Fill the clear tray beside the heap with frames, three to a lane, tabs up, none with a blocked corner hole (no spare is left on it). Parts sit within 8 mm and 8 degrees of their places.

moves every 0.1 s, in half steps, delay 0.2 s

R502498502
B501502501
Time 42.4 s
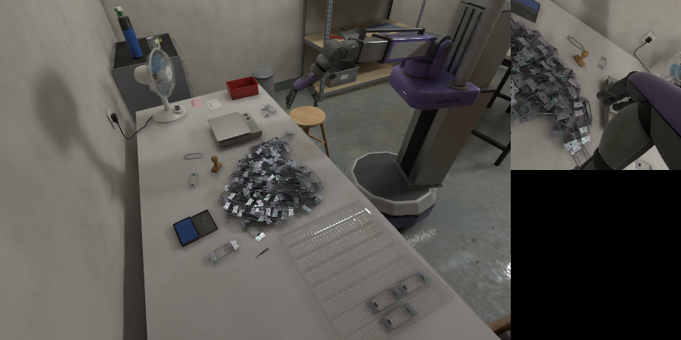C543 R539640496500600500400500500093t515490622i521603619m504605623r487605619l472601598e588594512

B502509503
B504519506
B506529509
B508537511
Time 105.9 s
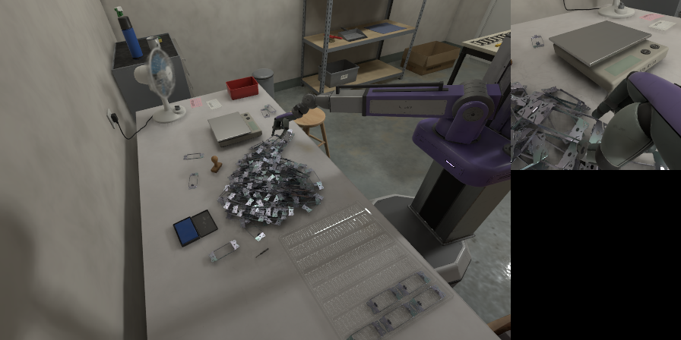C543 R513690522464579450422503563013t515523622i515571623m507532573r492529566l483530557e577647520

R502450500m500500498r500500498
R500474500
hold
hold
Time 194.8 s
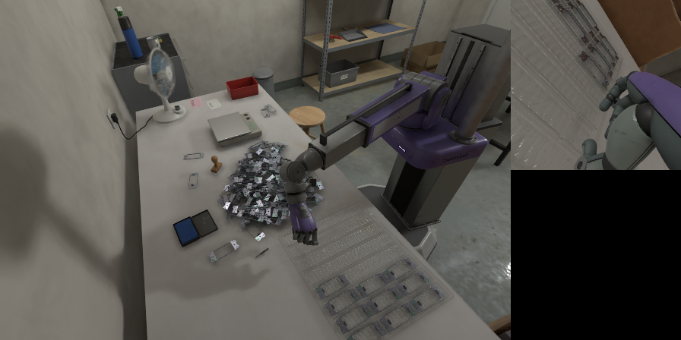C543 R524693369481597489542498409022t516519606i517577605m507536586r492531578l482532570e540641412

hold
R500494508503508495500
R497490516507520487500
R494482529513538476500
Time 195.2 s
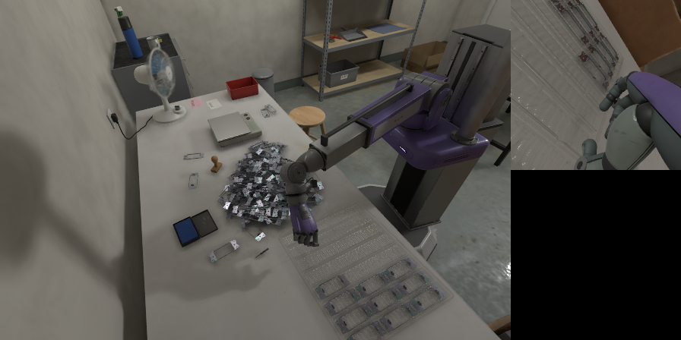C543 R524693369481597489541498409022t516519606i517577605m507536586r492531578l482532570e540641412

R492478539517552467500
R491476545520562463500
R488476547520566461500
R486476546522570462500
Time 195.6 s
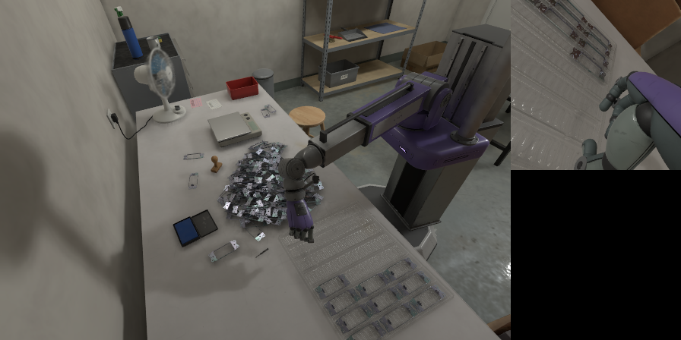C543 R523690375496600501516502401022t516519606i517577605m507536586r492531578l482532570e538637415

R486476546522572462500
R487478544522574466500
R485480544519574467500
R485482542519574469500
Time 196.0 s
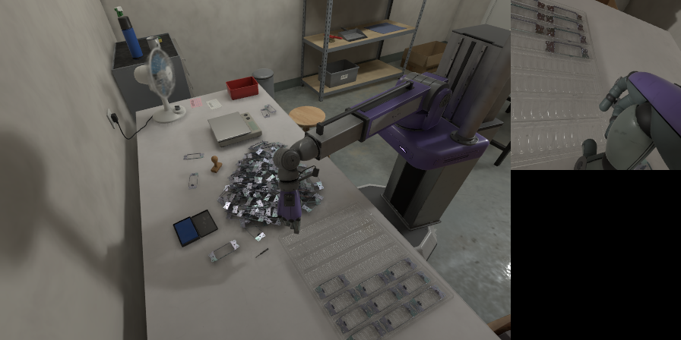C543 R522686384525596510472517405022t516519606i517577605m507536586r492531578l482532570e535632420

R483482541518576471500
R481482543520578474500
R479484543518578475500
R477484542517578477500
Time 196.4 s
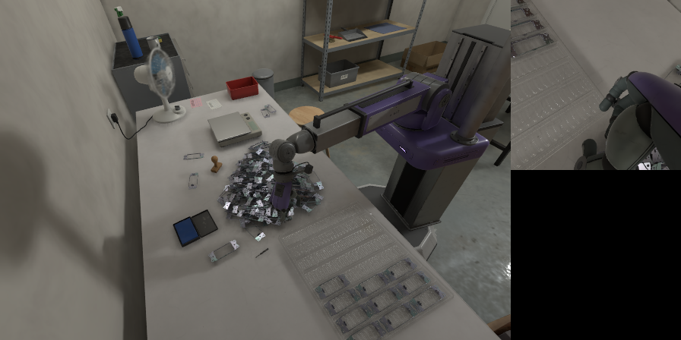C543 R519682392547588503436537433022t516519606i517577605m507536586r492531578l482532570e533628424

R477484542517578479500
R474486546516580481500
R474488546516580483500
R472488547515580487500
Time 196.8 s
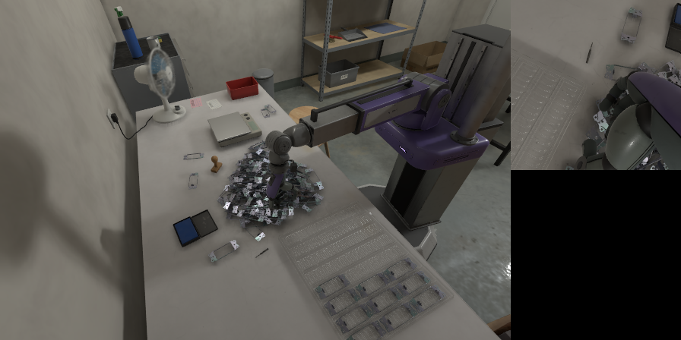C543 R515679399557580484419554477022t516519606i517577605m507536586r492531578l482532570e531625428

R471486549517580489500
R470486553516582491500
R470488553516582491500
R470490555514582493500
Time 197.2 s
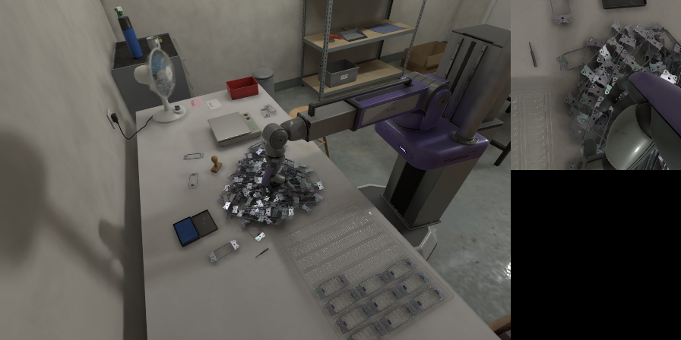C543 R509677407550578463425561526022t516519606i517577605m507536586r492531578l482532570e529622433

R469490559513582497500
R473490562515582499500
R474490564516582501500
R478490567516582503500
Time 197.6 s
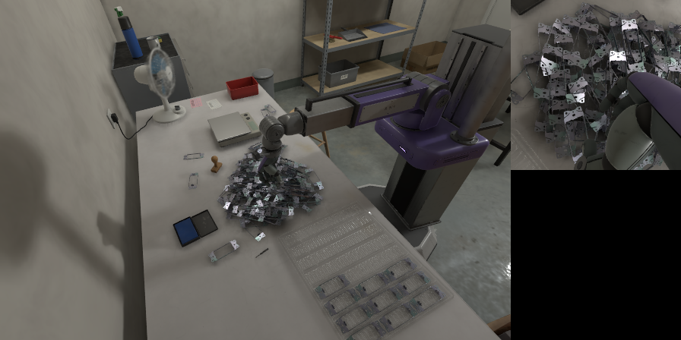C543 R502675417528580448453559566022t516519606i517577605m507536586r492531578l482532570e527620437

R477490569515582505500
R481492570513580505500
R483494562513572505500
R489496551511556504500
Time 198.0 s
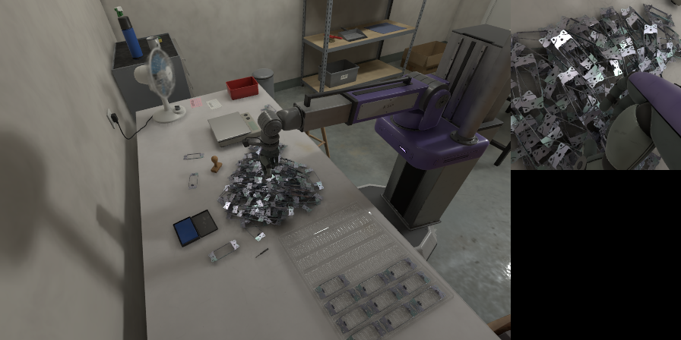C543 R497674430498586449495551586022t516519606i517577605m507536586r492531578l482532570e526619441

R493496535509540504500
R498498520505522503500
hold
hold
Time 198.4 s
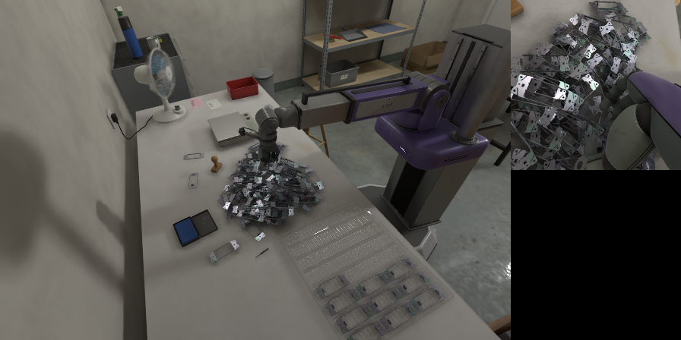C543 R494673439479589459524546586022t516519606i517577605m507536586r492531578l482532570e525619443

hold
hold
hold
hold
R502498500
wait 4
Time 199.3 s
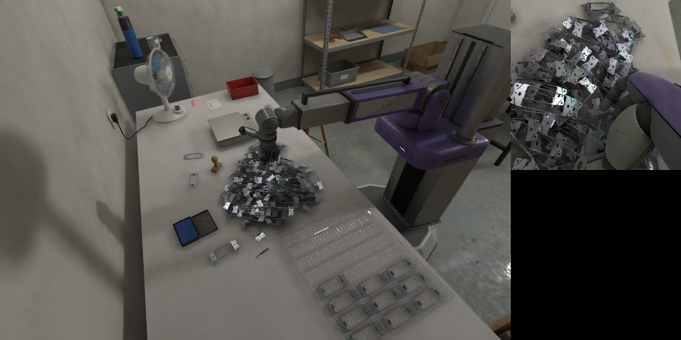C543 R494674439478589460526545585022t516519606i517577605m507536586r492531578l482532570e525619443

Rt500498503i499504505
Rt501491510i498512512
Rt501481514i499521513
Rt499476512i500522508
Rt498480506i501514502
Ri501506499
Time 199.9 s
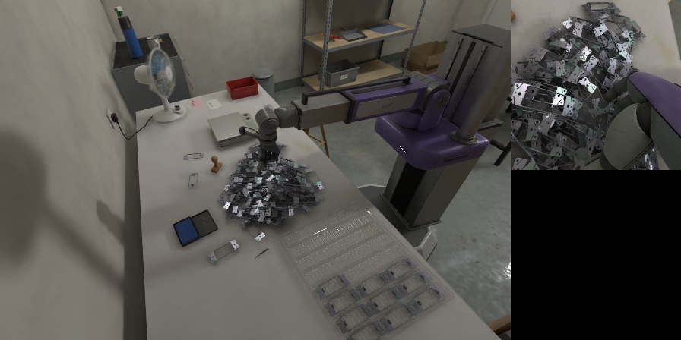C543 R494674439478589460526545585050t517502620i515597619m507536586r492531578l482532570e525619443

hold
hold
R496500501500498498500t500503500i500499500
R491502502503494496500t500507500i500495501
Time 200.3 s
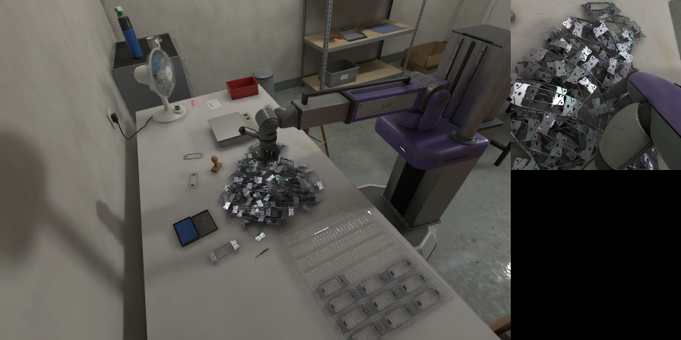C543 R494674439478589460526545585064t515491622i516603619m507536586r492531578l482532570e525619443

R483504505507492495500t500509500i500493502
R476506507509488496500t500510500i500491503
R470508508511486494500t499511500i499494502
R470510508512484492500t499511500i499495501
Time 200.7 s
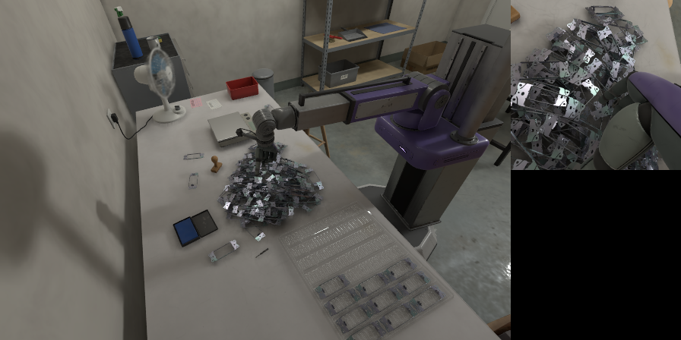C543 R492674440481590462523542588054t515498622i516598620m507536586r492531578l482532570e523619442

R470510508512486490500t500510500i500494501
R470510506512486490500t500508500i500492501
R470510508512486492500t500506500i500492501
R470510506512484492500t500504500i500492501
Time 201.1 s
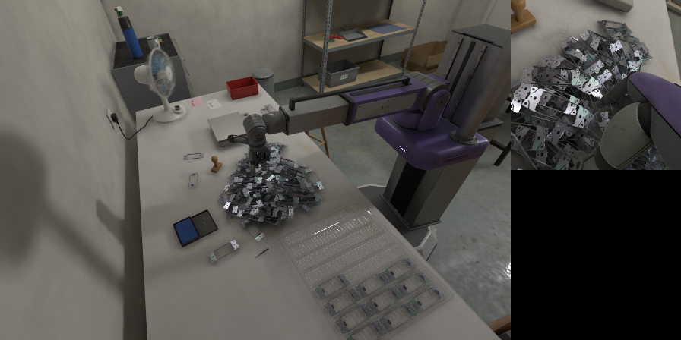C543 R485677441491594468516533593035t515512622i515588622m507536586r492531578l482532570e513622439

R470510508510486490500t500503500i500491501
R470508508510486490500t500503500i500493500
R470508508510486490500t500505500i500493500
R470510508512486490500t500506500i500494500
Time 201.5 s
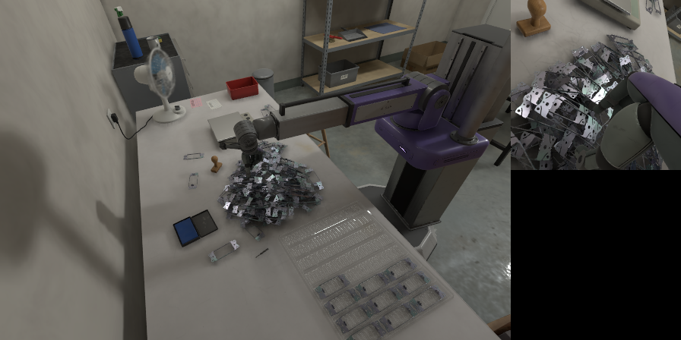C543 R479679443500597475508525596025t515517622i515578623m507536586r492531578l482532570e504625437

R470510506512486490500t500502500i500498500
R470510506510486490500t501508498i501491499m500499497r500499497l501500498
R472510506511486488500t500497500i500498500m499500500r499500500l501500500
R474508507510488490500t500499500
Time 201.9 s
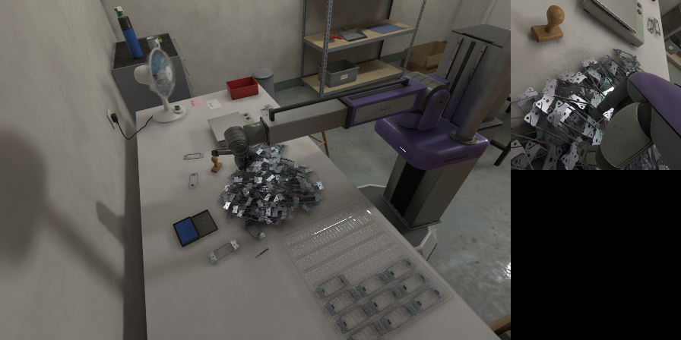C543 R474681444508598482502518598018t515521622i515573623m507536586r492531578l482532570e498627434

R480506506508492491500t500499500i500501500r500501501
R487504505505494495500t500502500i499501500m500500501
hold
hold
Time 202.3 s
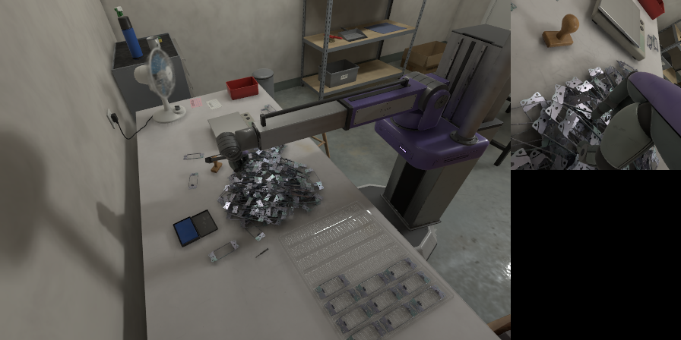C543 R469683445517598489495512599016t515523622i516570623m506536586r491532578l482532570e490630432

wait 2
Rt500498500i500502500
Rt500495500i500505500
Rt500495500i500506500
Rt500496500i500504500
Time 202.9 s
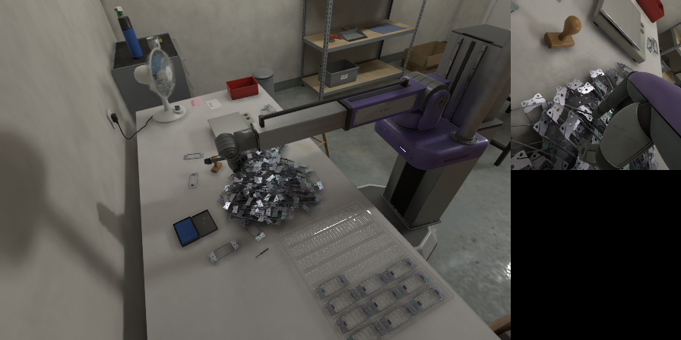C543 R469684445517598489495512599018t515522622i515573623m506536587r492532578l482532570e490630432

hold
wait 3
R500502500
R500508500
R498518498
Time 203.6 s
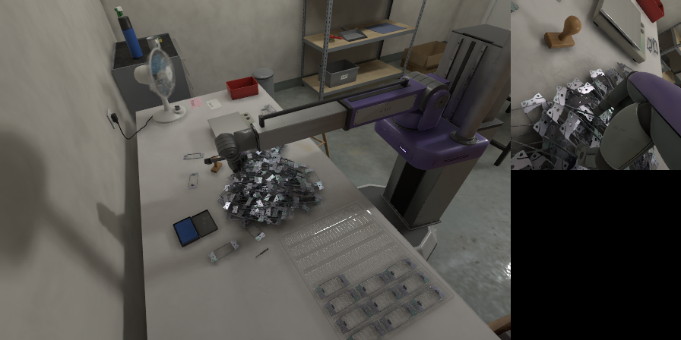C543 R469684445517598489495512599024t515518622i515577623m506536587r492532578l482532570e490630432

R498530498
R498532498
R498526500
R500516500
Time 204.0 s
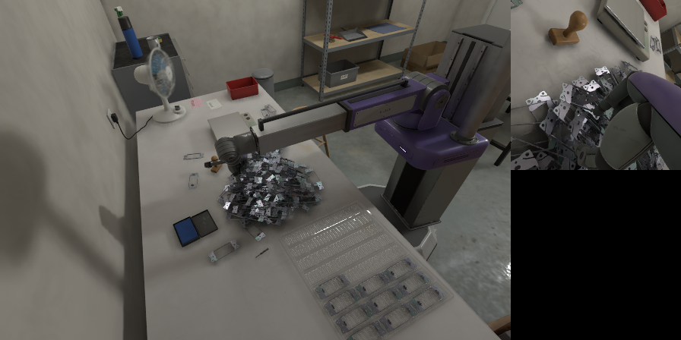C543 R469689444517598489495512599024t515518622i515577623m506536587r492532578l482532570e489635431

hold
hold
hold
Rt500502500i500494500
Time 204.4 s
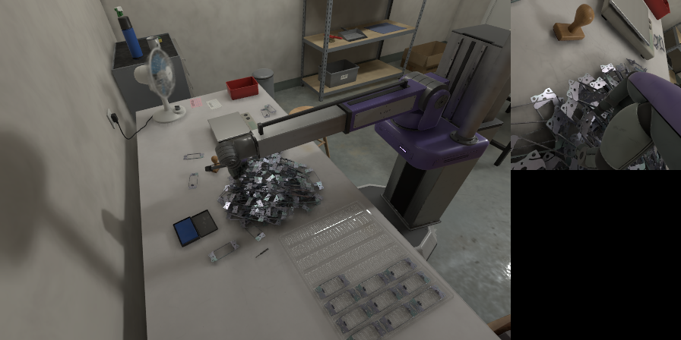C543 R468691444517598489495512599024t515518622i515577623m506536587r492532578l482532570e489637431

Rt500505500i500489499
R502496502t500509500
Rt500504500i500496500
Rt501505499i501493499m500500499r500499498
Rt501509497i502487498m500498496r500499496l501499497
